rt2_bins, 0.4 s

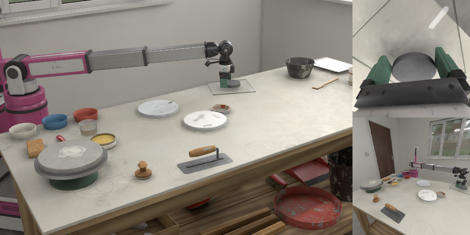R 1028 196 27, 0 0 -100, 1 100 0, 90. Camera 1398 -2091 822, -25 88 -39, 97 26 -4

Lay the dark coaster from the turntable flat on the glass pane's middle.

0 127 127 127 128 128 128 39
